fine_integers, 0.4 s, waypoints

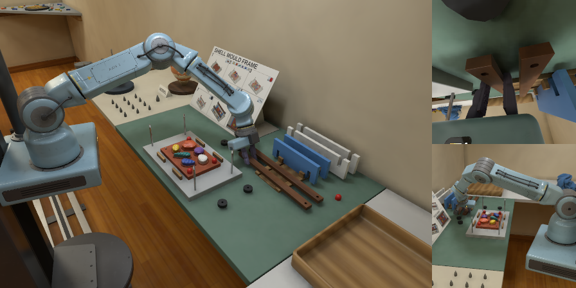R 698 -182 21, 10 -45 -89, 98 22 0, 23. Base. Camera 265 -961 657, 29 78 -55, 94 -35 0
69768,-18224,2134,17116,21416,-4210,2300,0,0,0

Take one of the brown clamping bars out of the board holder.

69759,-18224,4660,17093,21428,-4206,0,-1,14,0
